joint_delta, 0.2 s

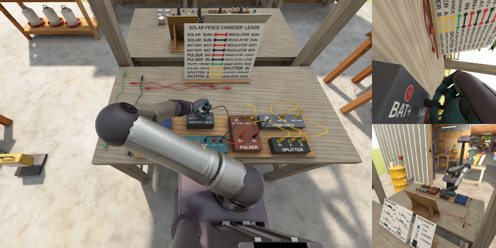R joints -70 66 -45 109 -28 40 69, 441 29 937, -27 -74 -62, 93 -37 3, 1, tips 16 35 107, 19 57 107, 7 45 62, -10 43 56, -22 41 51. Torso joints 775. Base. Head 0 62. Camera 6 155 1642, 47 0 -88, 0 -100 0

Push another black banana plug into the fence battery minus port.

R499507505501503494504499t505524482i505479485m500500500r500500500l501499501 B500500500
